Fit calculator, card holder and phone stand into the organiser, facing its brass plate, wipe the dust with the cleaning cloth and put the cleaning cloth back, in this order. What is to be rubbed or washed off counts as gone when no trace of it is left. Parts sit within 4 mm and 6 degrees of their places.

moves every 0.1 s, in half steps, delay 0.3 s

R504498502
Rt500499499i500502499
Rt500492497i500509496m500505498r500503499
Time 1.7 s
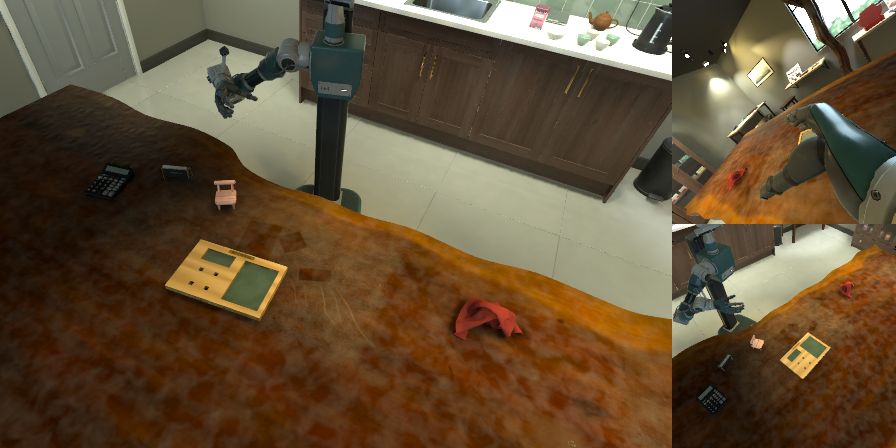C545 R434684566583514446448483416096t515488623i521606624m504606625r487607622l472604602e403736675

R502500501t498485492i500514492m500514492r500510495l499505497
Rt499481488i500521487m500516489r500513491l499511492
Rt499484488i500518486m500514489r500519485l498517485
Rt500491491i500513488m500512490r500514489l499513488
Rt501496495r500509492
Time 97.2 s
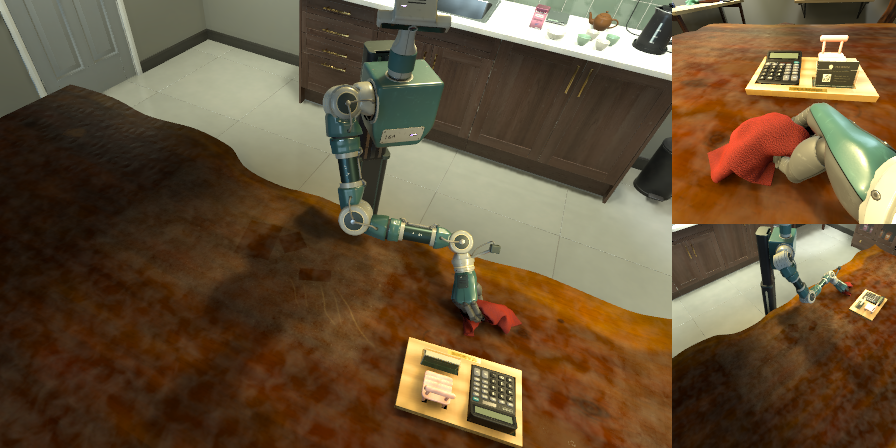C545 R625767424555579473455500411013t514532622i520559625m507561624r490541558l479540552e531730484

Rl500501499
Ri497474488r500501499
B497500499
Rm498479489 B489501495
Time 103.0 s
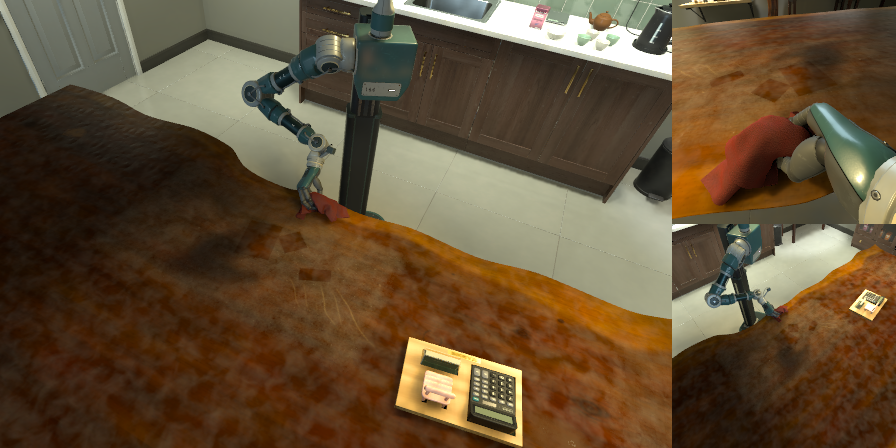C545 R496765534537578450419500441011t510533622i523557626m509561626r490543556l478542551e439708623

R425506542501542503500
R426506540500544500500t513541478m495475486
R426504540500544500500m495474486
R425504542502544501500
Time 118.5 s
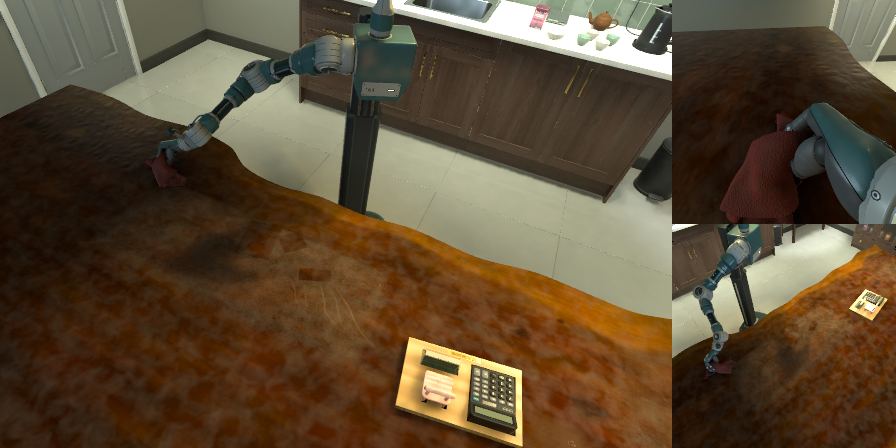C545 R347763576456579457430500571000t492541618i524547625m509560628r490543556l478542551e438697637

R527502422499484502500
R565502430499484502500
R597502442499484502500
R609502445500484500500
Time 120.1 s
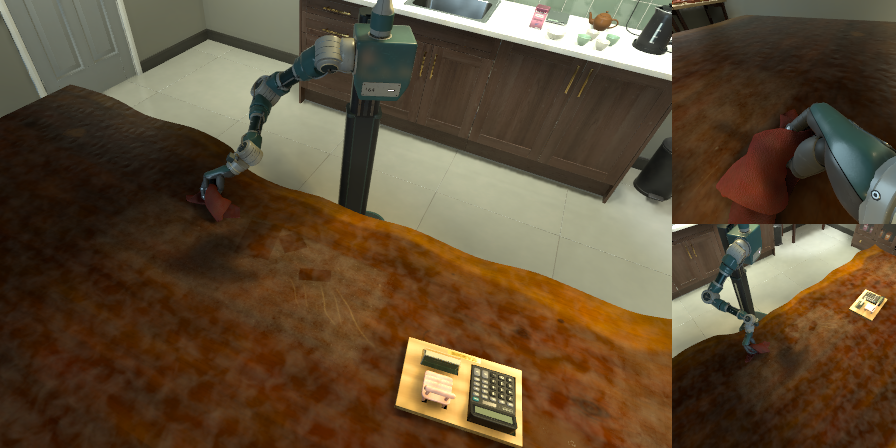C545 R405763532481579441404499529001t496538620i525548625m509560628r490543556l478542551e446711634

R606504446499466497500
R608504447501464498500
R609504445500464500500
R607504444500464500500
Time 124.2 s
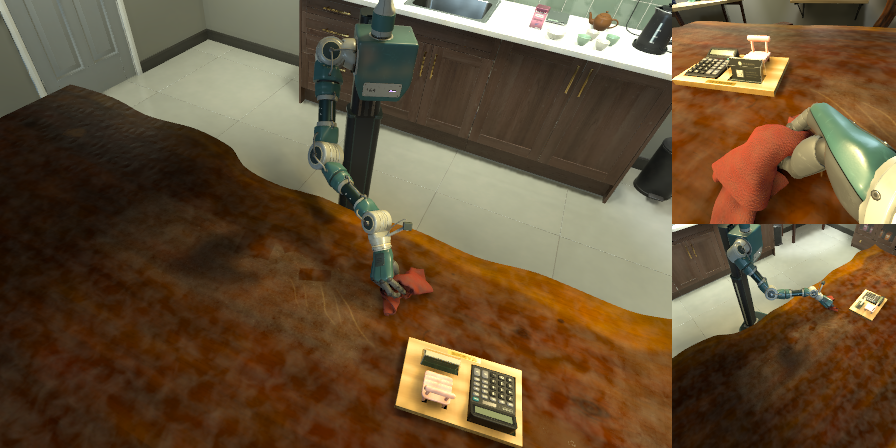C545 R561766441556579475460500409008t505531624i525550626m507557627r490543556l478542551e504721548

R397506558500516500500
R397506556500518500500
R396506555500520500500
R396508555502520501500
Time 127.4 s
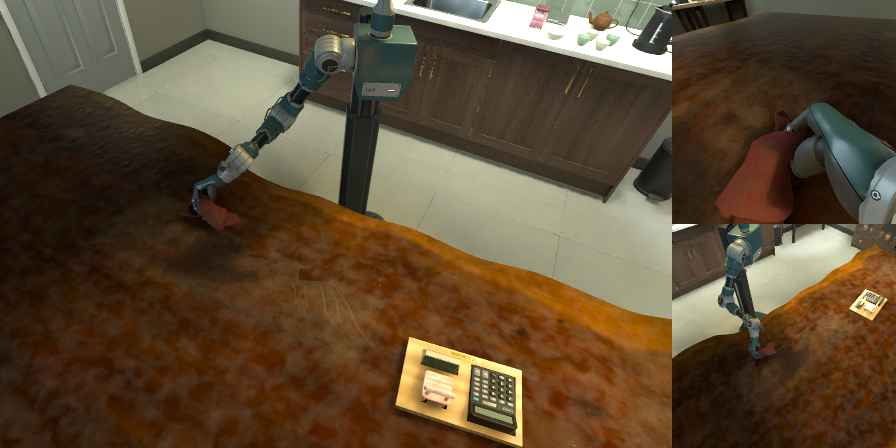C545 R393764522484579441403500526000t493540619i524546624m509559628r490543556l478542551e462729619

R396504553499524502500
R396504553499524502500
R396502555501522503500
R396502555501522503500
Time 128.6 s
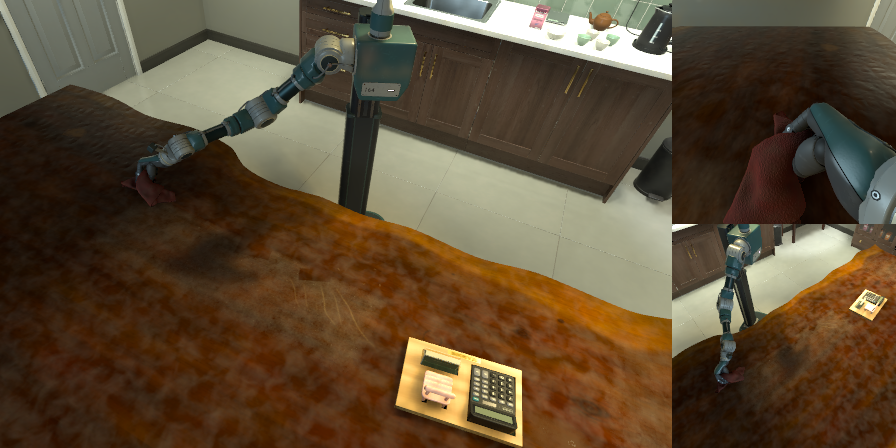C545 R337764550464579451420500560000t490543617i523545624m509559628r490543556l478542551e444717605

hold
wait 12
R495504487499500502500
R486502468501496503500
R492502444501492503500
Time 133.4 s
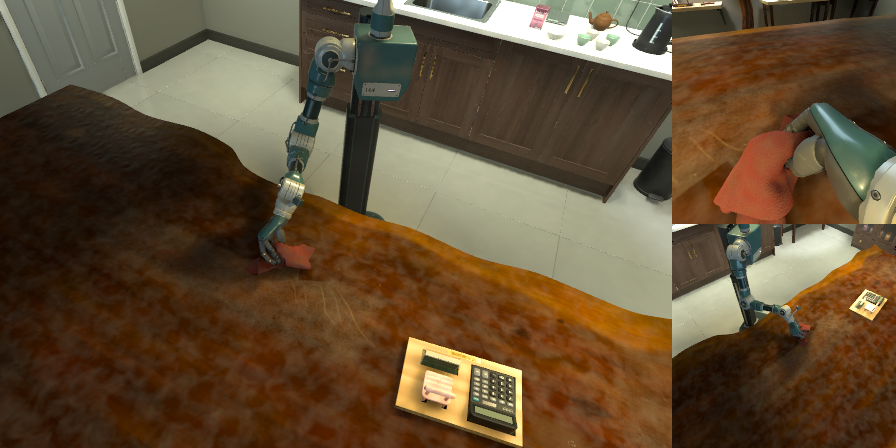C545 R474765466529579447413499450001t496537621i524547625m507559628r490543556l478542551e485737585

R608504447501474498500
R608504447501474498500
R608504447500474500500
R610502447500476500500
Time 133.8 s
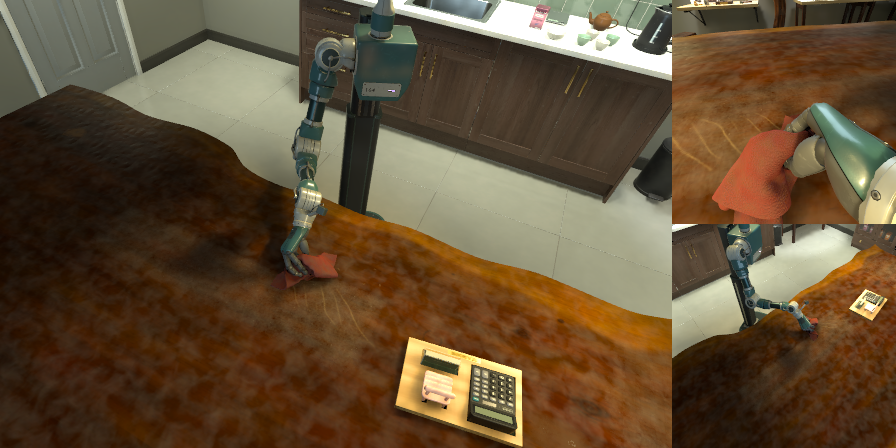C545 R495765454538579453423499436002t497536622i525547625m507559628r490543556l478542551e491735574

R609502449500478500500t523548474
R607504448500478500500
R607504448500478500500
R608502447502478501500
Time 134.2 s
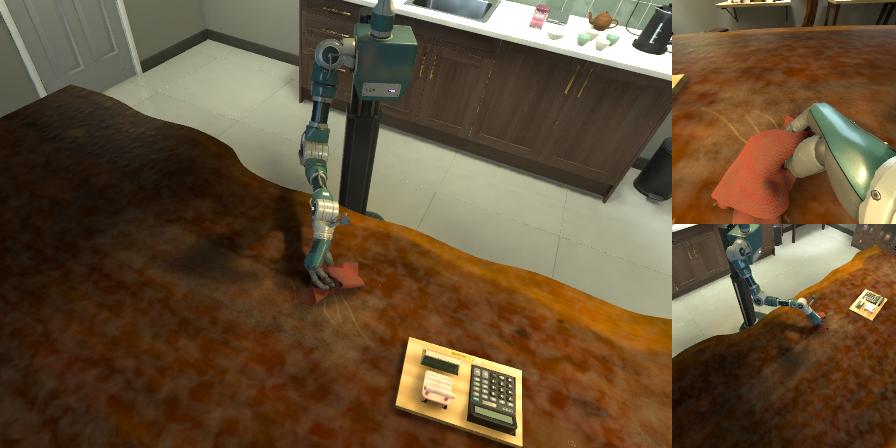C545 R513765445545579458433500426003t498535622i525547625m507559628r490543556l478542551e497732565

R608502447502480501500
R600502450499482502500
R592502455499484502500
R572502466499486502500
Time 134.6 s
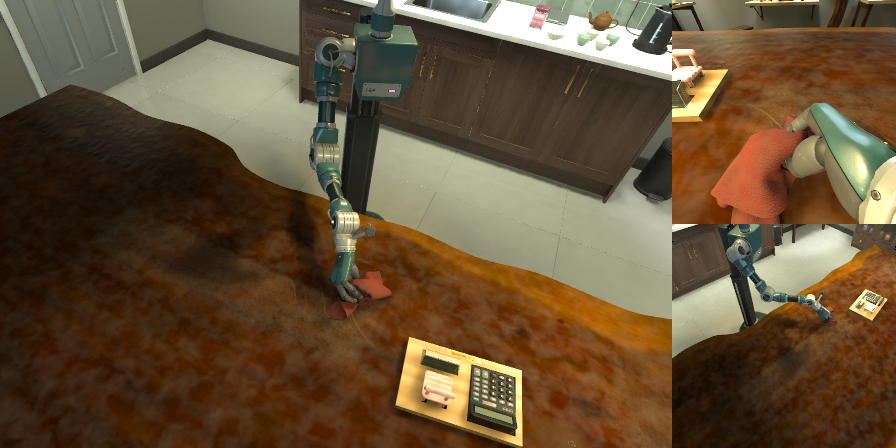C545 R537766432551579466445500417004t499534623i525547625m507559628r490543556l478542551e509721548

R554502476502490501500
R531502489
R513502499500496500500m497470482
hold
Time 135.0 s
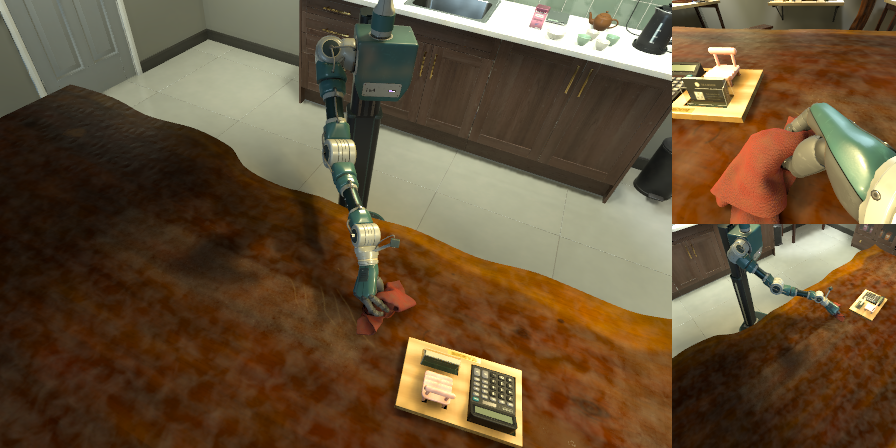C545 R554766424554579471453499412004t499534623i525547625m507559628r490543556l478542551e520706536

hold
hold
hold
hold
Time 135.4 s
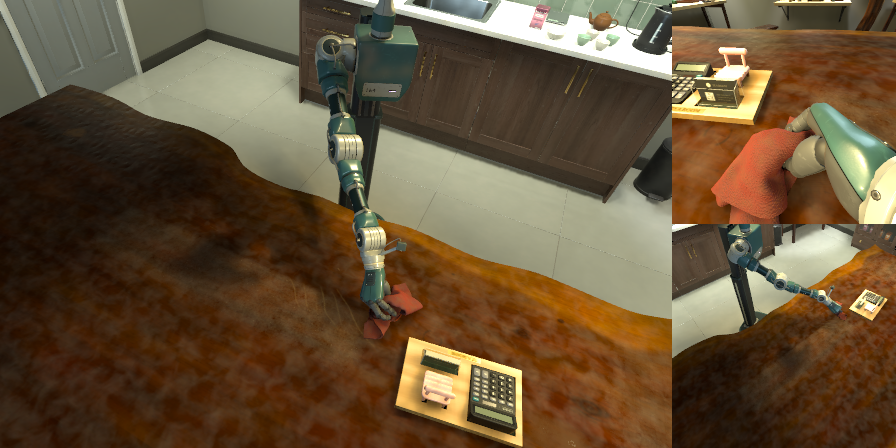C545 R557766422554579471454499411004t500534623i525547625m507558628r490543556l478542551e521703534

B504498500
B511494500
B520489500
B529484501
B538479501
B545476501
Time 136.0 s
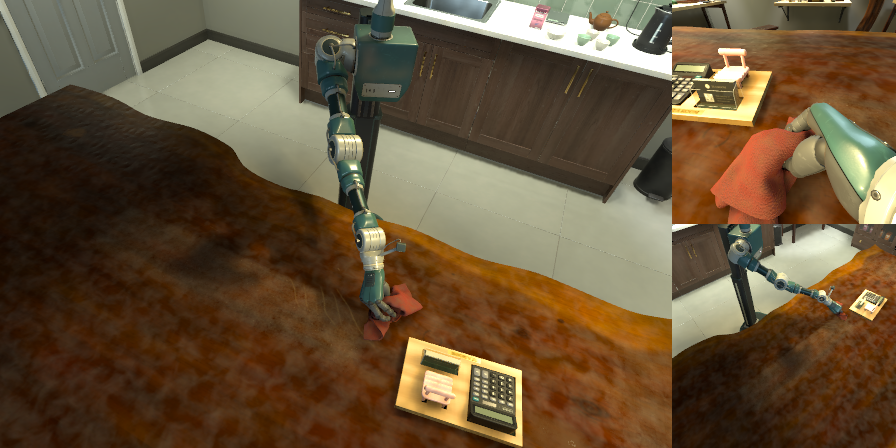C545 R555766419554579471454499411004t500534623i525547625m507558628r490543556l478542551e519702530

B549473501
B550472501
B550472501
B548474501
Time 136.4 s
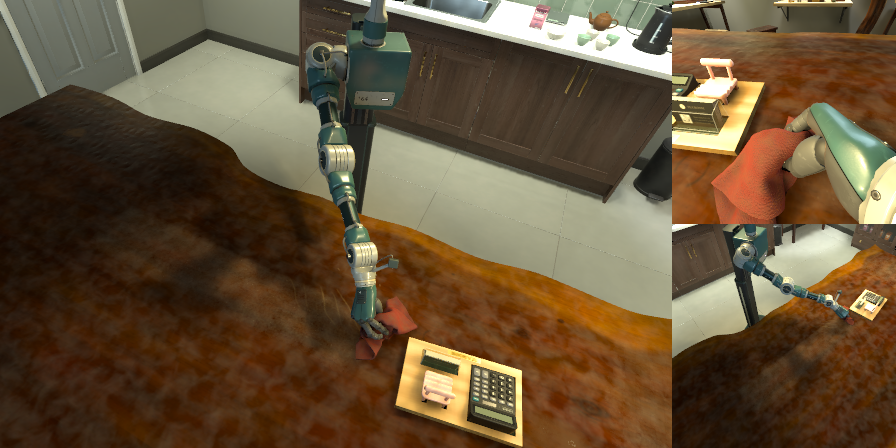C545 R547766401555579472454500411004t500534623i525547625m507558628r490543556l478542551e511702513

R501502507 B544476501
B538479501
B531482501
B523487500
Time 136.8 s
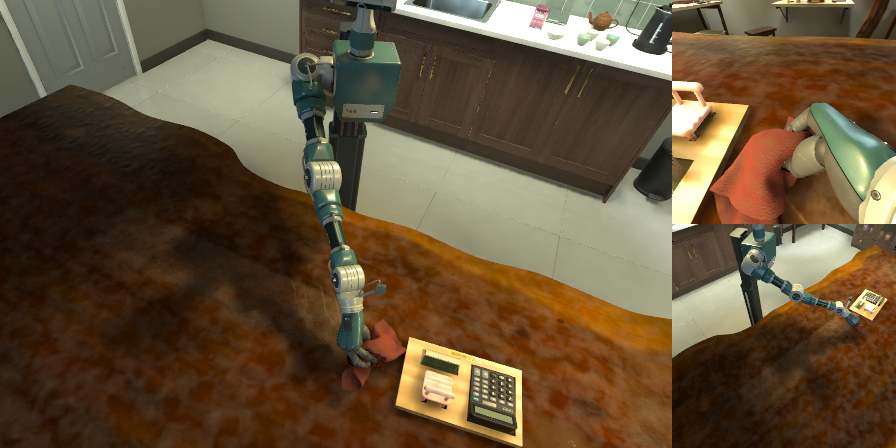C545 R539766383555579472455500411004t500534623i525547625m507558628r490543556l478542551e503703497

B513493500
hold
hold
hold
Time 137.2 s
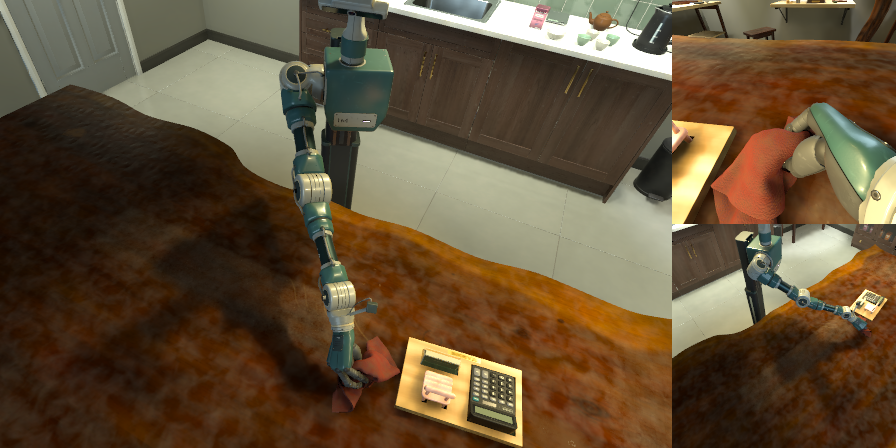C545 R533766371555579472455500411004t500534623i525547625m507558628r490543556l478542551e497703484

hold
hold
R501498503500500500500
R499498506
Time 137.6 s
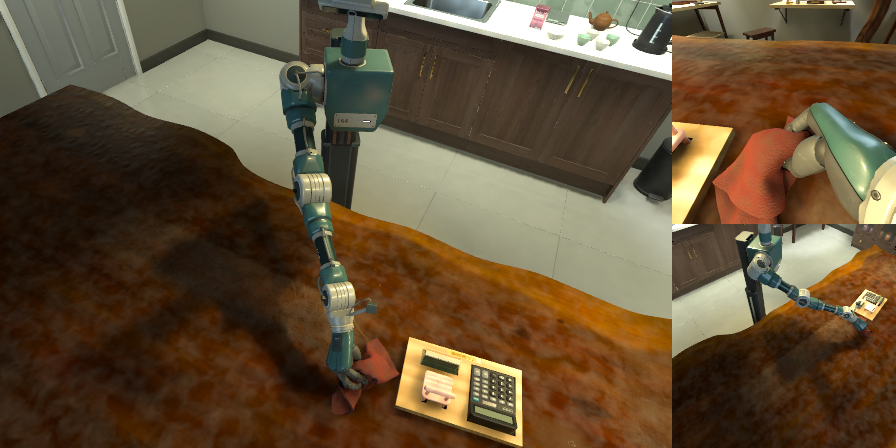C545 R533766371555579472455499411004t500534623i525548625m507559628r490543556l478542551e496703482

R497502523
R485502544501500498500
R458504558503504499500
R426504560503508499500
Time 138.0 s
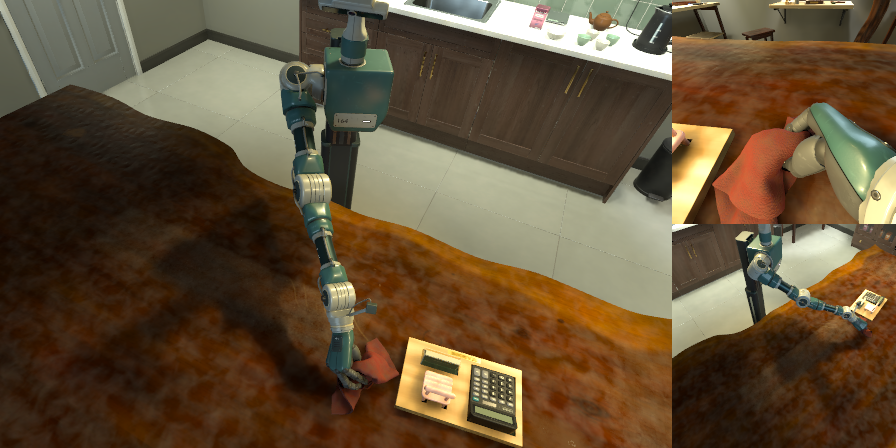C545 R533766371554579471454499411004t500534623i525548625m507559628r490543556l478542551e496703483

R406504557500512500500
R397506556500514500500
R397506558500516500500
R396506560503518499500
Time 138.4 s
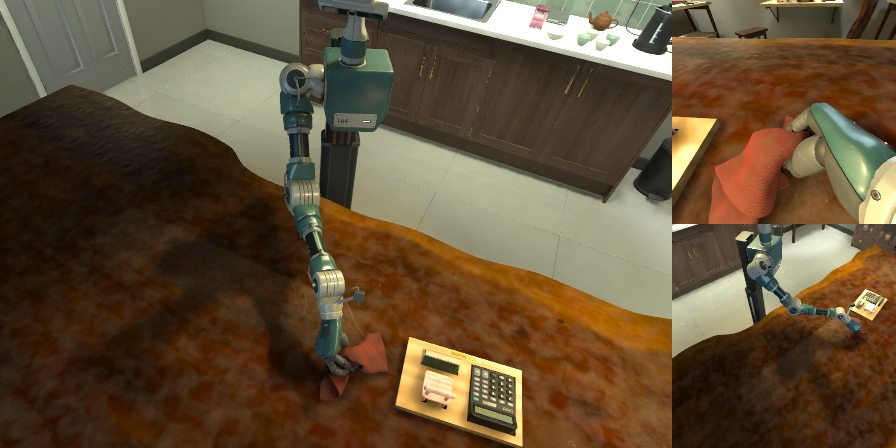C545 R519766382553579468448500414004t499534623i525547625m507559628r490543556l478542551e486723499

R396506560503518499500
R392506558502520501500
R393506556500522500500
R394506559500522500500
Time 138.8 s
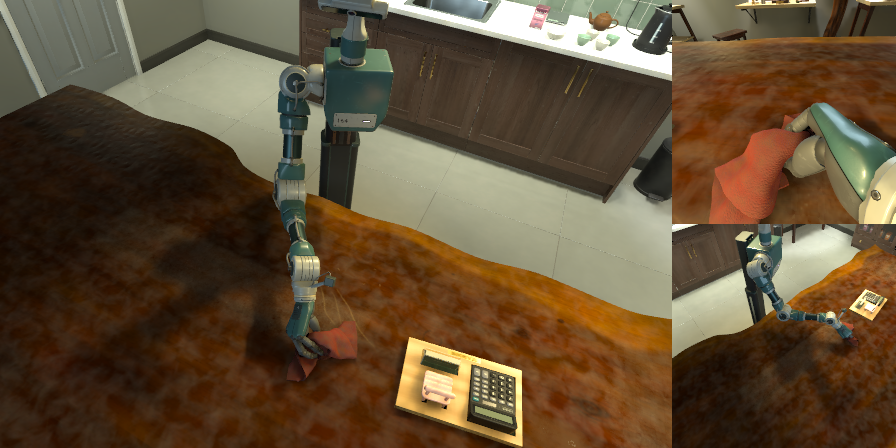C545 R498766393549579462438500421003t498535622i525547625m507559628r490543556l478542551e476732512

R394506559500522500500
R392506558502524501500
R393506556503526499500
R393506556503526499500
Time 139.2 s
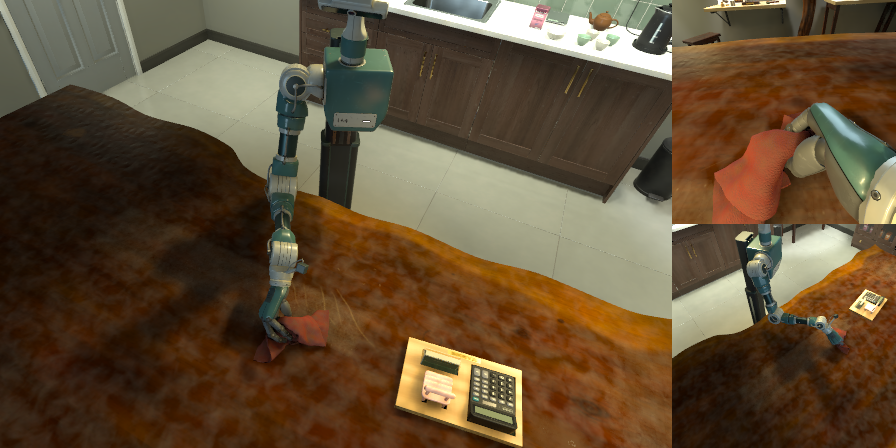C545 R479765402543578455429500430002t497536622i525547625m508559628r490543556l478542551e471736522

R392506558500528500500
R394506559500528500500
R394506559500528500500t524546476
R392506558502530501500
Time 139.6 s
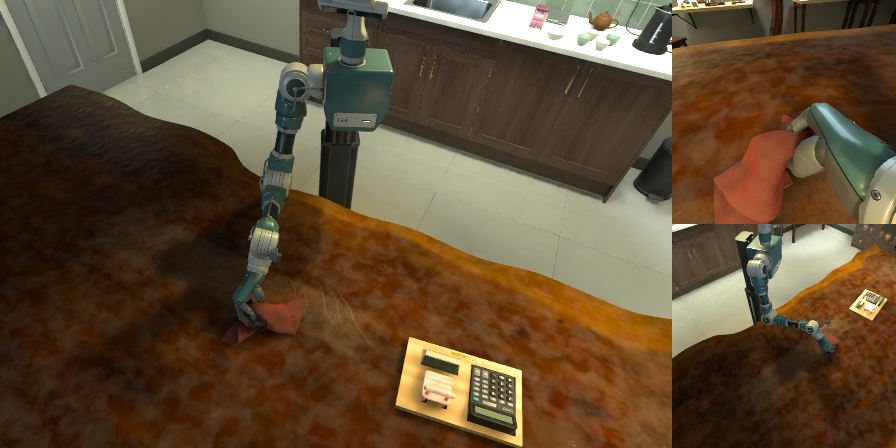C545 R458765413535579449418500443001t496537621i525547625m508559629r490543556l478542551e465739532

R392506558502530501500
R395506557500530500500
R392506558500530500500
R392506558500532500500
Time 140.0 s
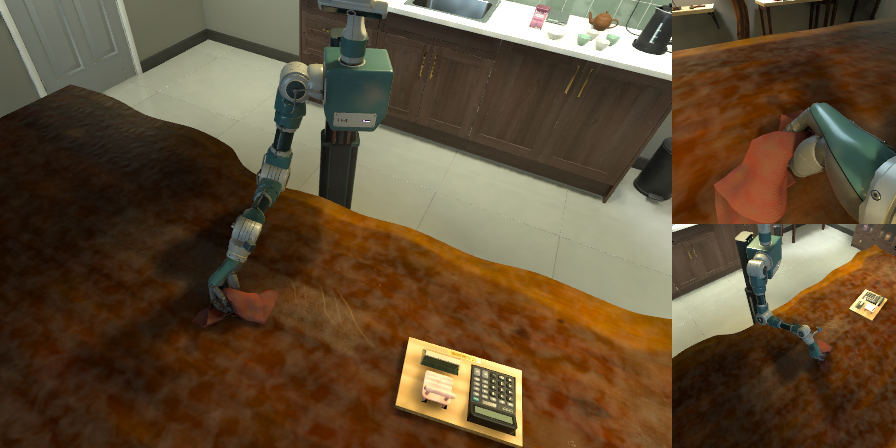C545 R433765425524579443407500462000t494539620i524547624m508559629r490543556l478542551e462740543

R392504558502532501500t526543477
R395504557502532501500
R395506557502530501500
R394506559500530500500
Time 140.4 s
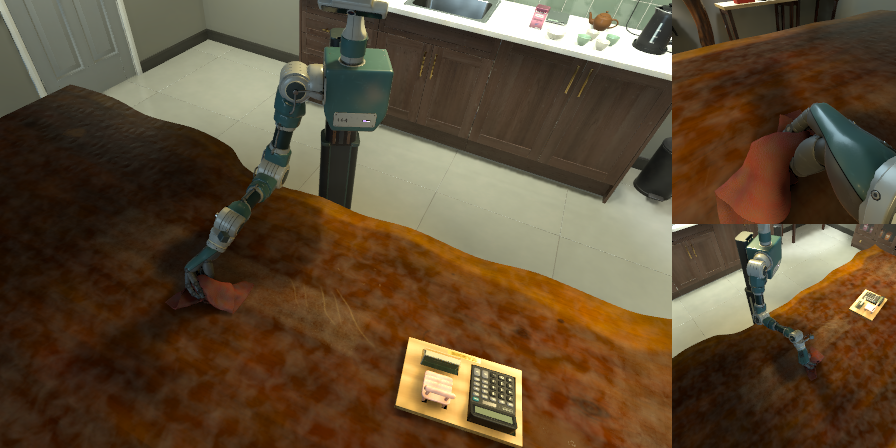C545 R414765435513578439402500479000t493540619i524546624m508559629r490543556l478542551e460740546

R392504558499530502500
R392504558499530502500t528541479
R393504556500528500500
R393504556500528500500
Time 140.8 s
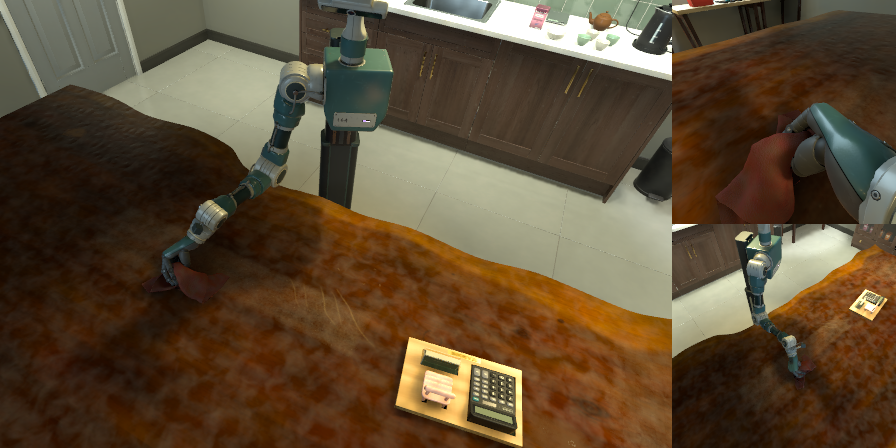C545 R390765447499579438400500501000t491542618i524545624m508559629r490543556l478542551e457739548

R393504556502528501500
R395504557502528501500
R392504558499526502500
R392502558499526502500
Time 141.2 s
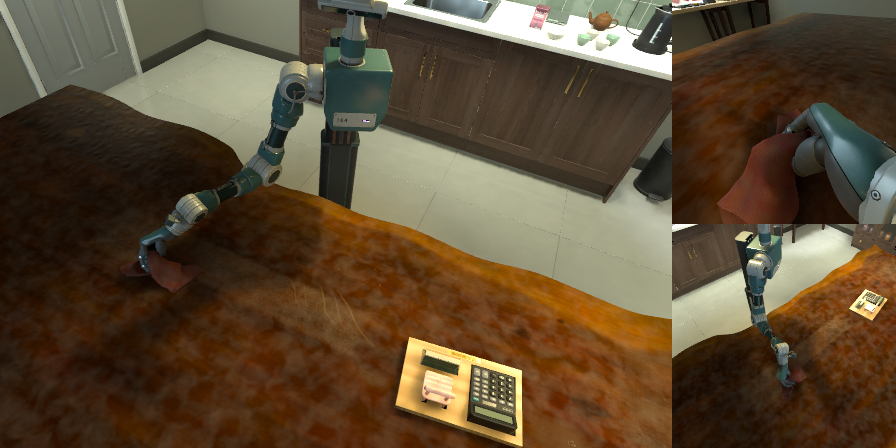C545 R372764456490579439401501517000t490543618i524544624m509559629r490543556l478542551e453738547

R392504558500524500500
R395504557500524500500t530538481
R395504557499524502500
R394504559499524502500
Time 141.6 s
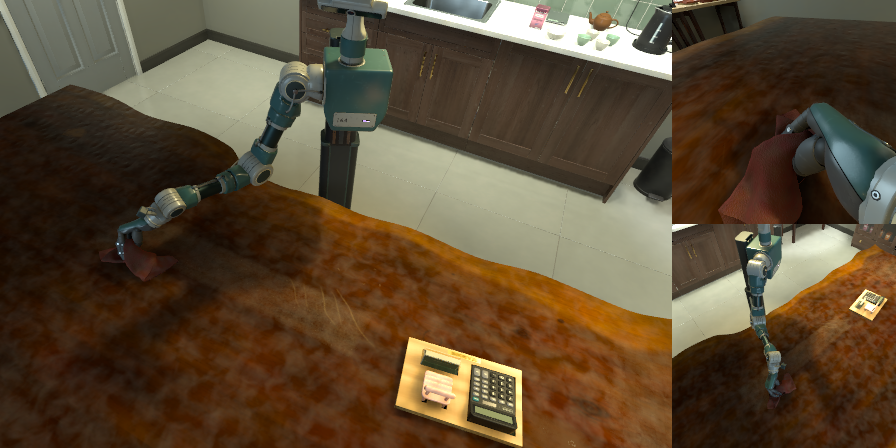C545 R347764469479579443406500535000t489544617i523544623m509559629r490543556l478542551e443733543

R392502558500522500500
R394502559502520501500
R399502557501518503500
R408502552499518502500i493484490
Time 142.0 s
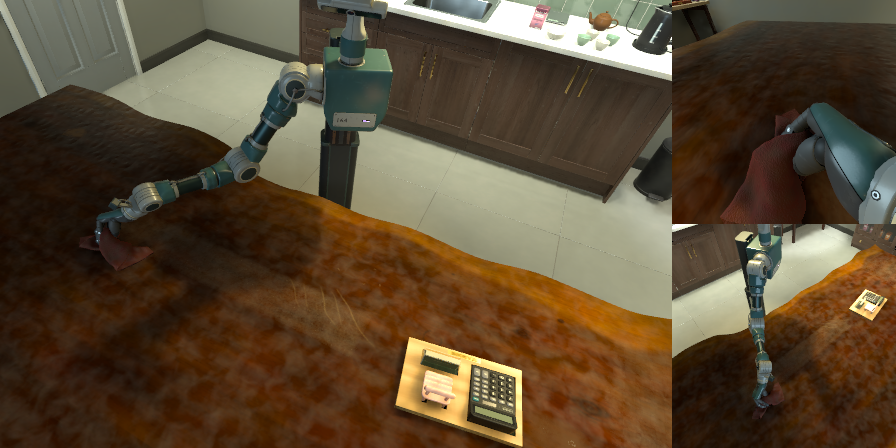C545 R326764480471579446412501548000t488545616i523543623m509558629r490543556l478542551e432726539

R427502543499514502500
R452502531499510502500
R477502518
R493502510500504500500
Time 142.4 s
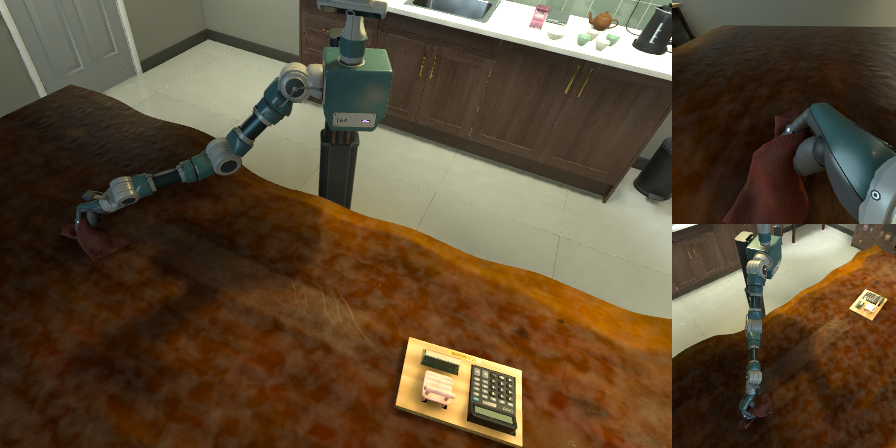C545 R307764489466579449417500556000t487546616i522542622m509558628r490543556l478542551e420714534

hold
hold
hold
Rt532536483
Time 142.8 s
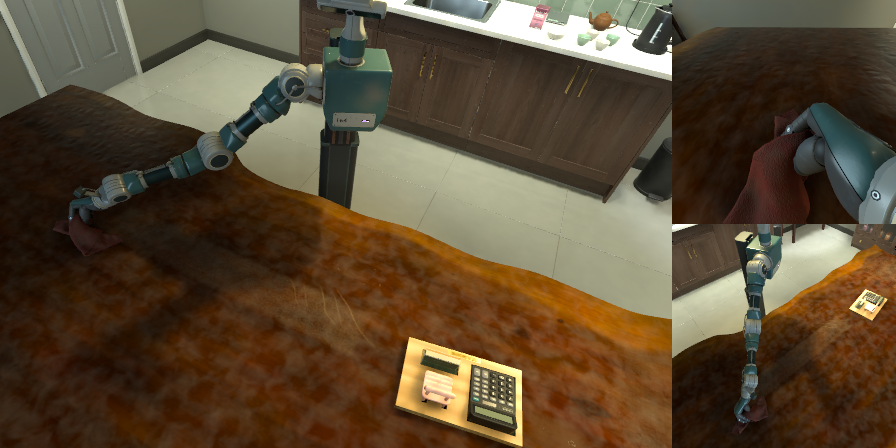C545 R303764491465579450419500558000t487546615i522541622m509558628r490543556l478542551e416710533

R504502502499502502500
Re489490510
R505504504e483486523
Re480484526
Re482482523
Re480480520
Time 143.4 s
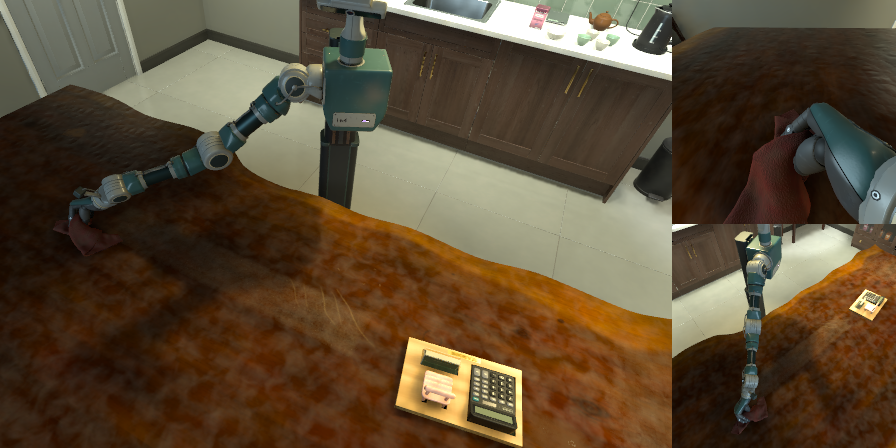C545 R303764491464579451419500558000t487546615i522541622m509558628r490543556l478542551e415709536

R504504506e480478515
Re482476512
R506506507e483476510
Re484476506
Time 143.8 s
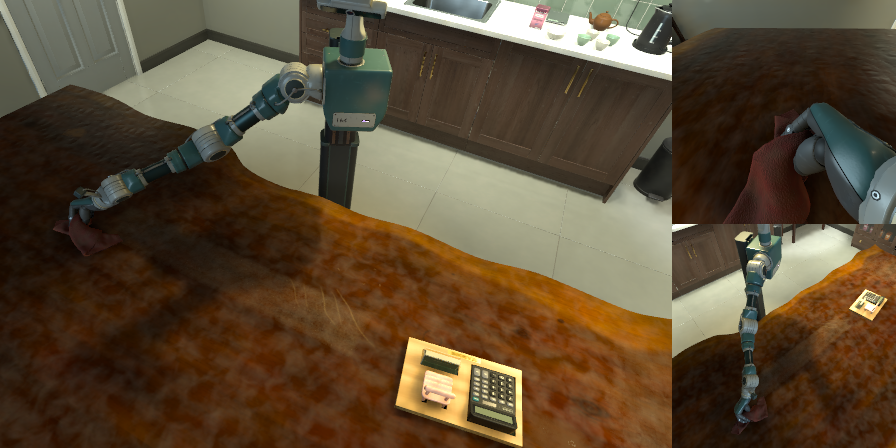C545 R303764490464579450419500558000t487546615i522542622m509558628r490543556l478542551e411706541

R504506506e484474502
R503506508e485476500
Re487480499
hold
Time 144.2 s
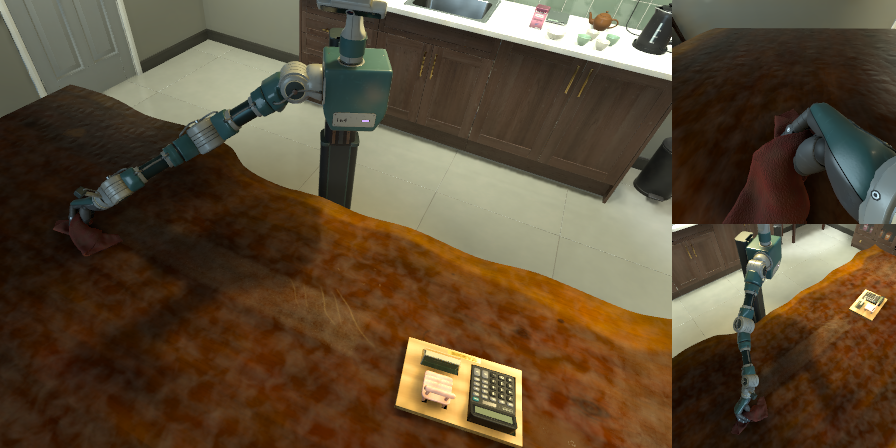C545 R303764490464579450419500558000t487546615i522542622m509558628r490543556l478542551e408702543

hold
hold
R511506516500504500500
R520506535500508500500
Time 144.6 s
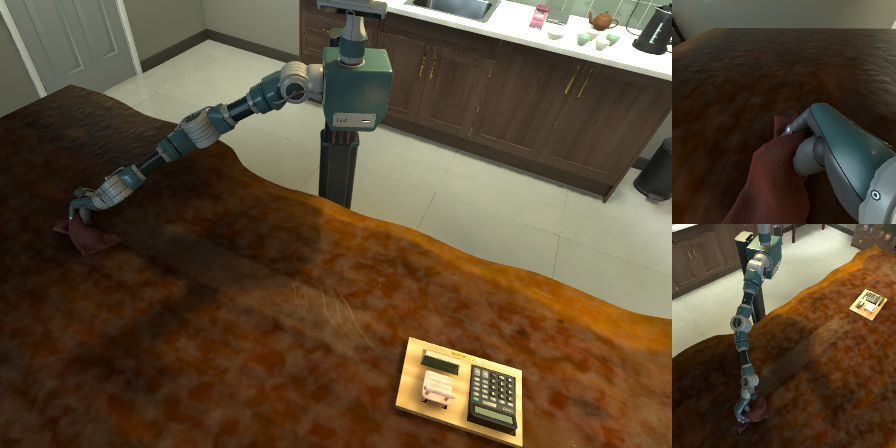C545 R303764490464579450419500558000t487546615i522542622m509558628r490543556l478542551e405697544

R536506557500510500500
R554506576498512499500
R575504563
R593504516497498501500
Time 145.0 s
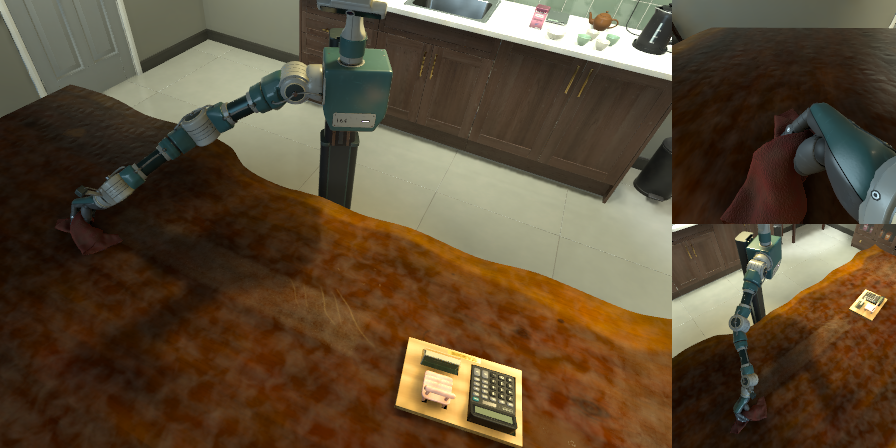C545 R305763494463579451420500560000t487546615i522542622m509558628r490544556l478542551e404696553

R606504472497488501500
R610504447498484499500
R612504444498484499500
R612504444498482499500
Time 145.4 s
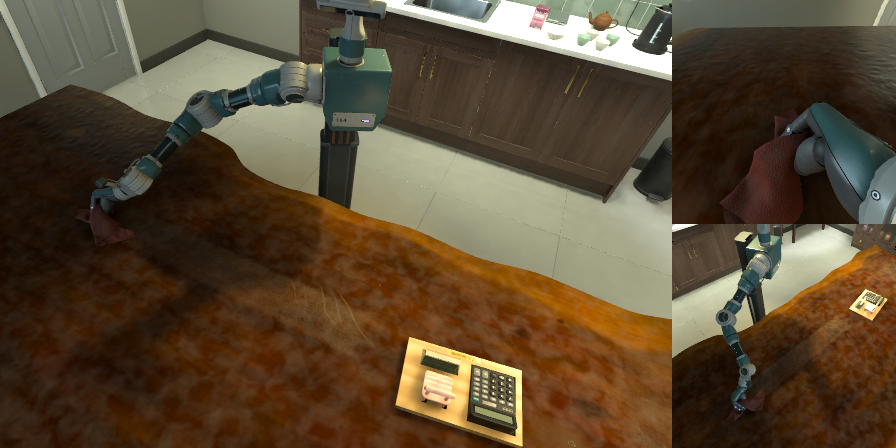C545 R320763501462579451421500561000t487547615i522542622m509558628r490544556l478542551e406694571

R612502444498480499500
R610502443498478499500
R610502443498478499500
R610504443500476500500
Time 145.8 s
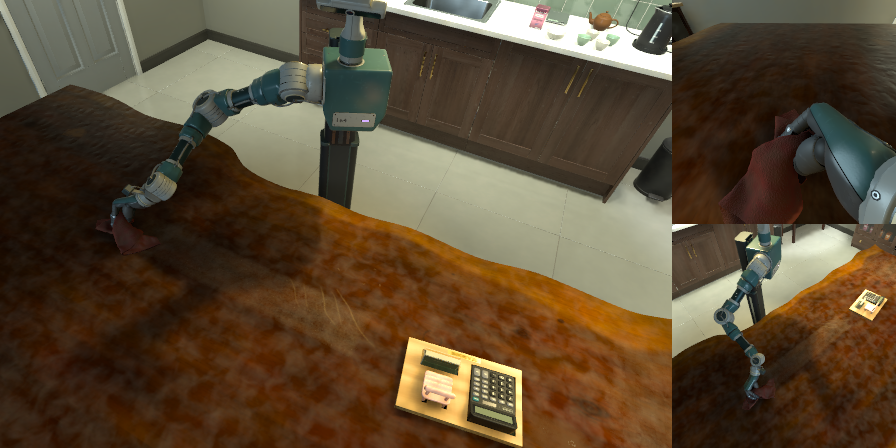C545 R341763490469579447414500551000t488546616i522542623m509558628r490543556l478542551e409698575

R610502443500474500500
R610502443498472499500
R612502444498472499500
R612502444498472499500
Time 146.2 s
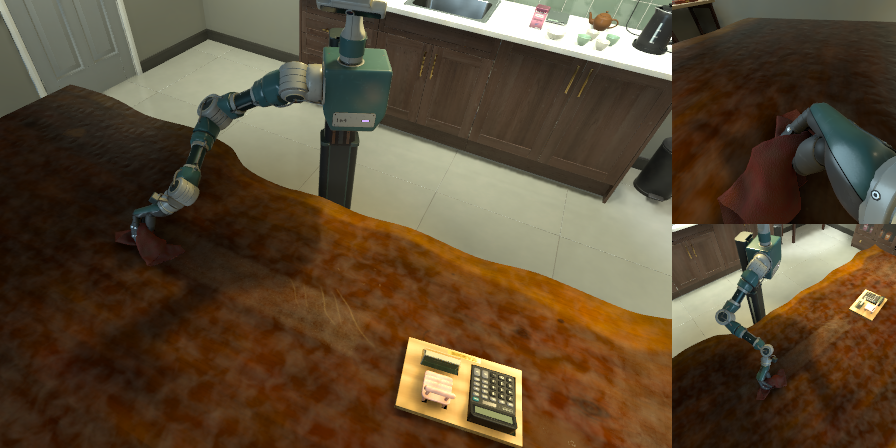C545 R362763479477579444407500538000t489545616i523543623m509559629r490543556l478542551e411702574

R610502443498470499500t530537481
R610502443498468499500
R609502445498468499500
R610500443498466499500
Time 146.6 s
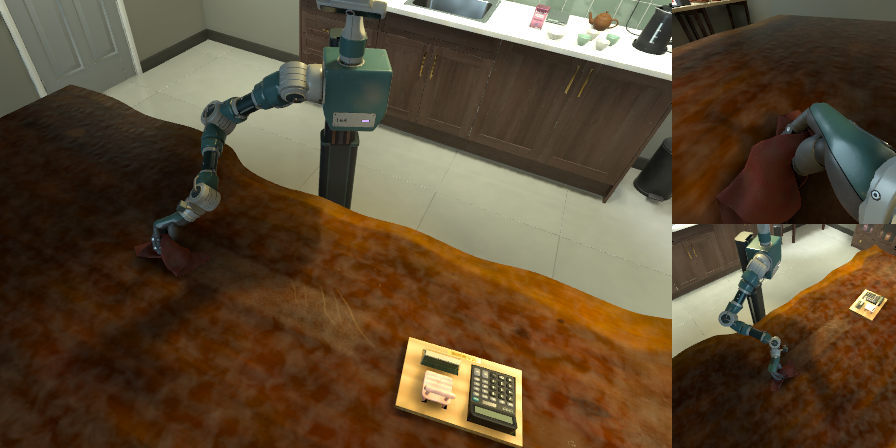C545 R384763468487579440402500521000t489544617i523543623m509559629r490543556l478542550e414708571

R610500443500466500500
R610502443500464500500t529539480
R610502443498464499500
R609502445499464497500m495469481
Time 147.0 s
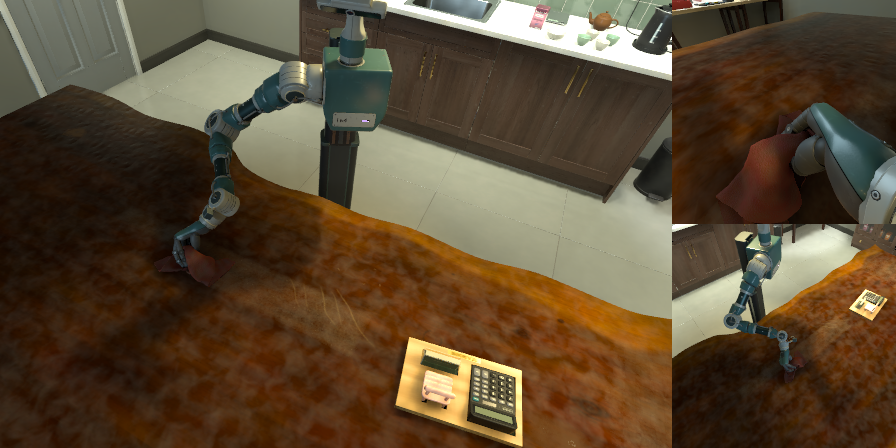C545 R405763457500579438400500500000t490543618i523544623m509559629r490543556l478542550e417713566

R609500445500464500500
R610500443500464500500
R610502443498464499500
R610502443498466499500
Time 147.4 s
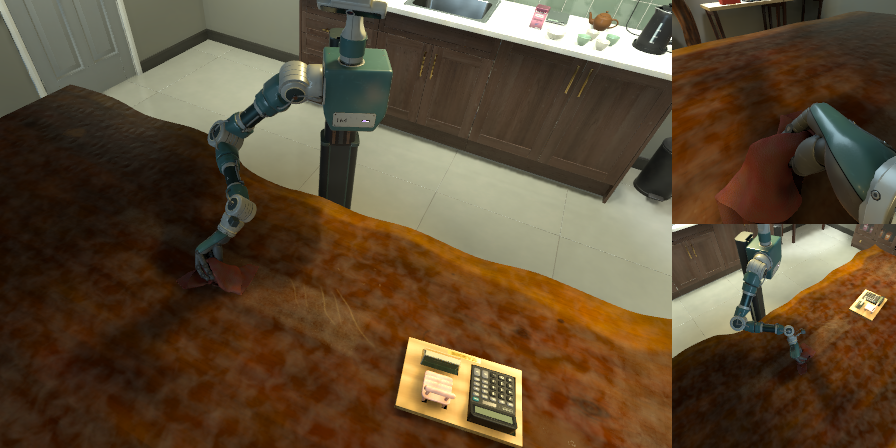C545 R426764446514579440403500477000t491542618i523544623m509559629r490543556l478542550e421718558

R611500445500466500500
R611500445500466500500
R610500443500466500500
R610500443500466500500t527542478i492481489
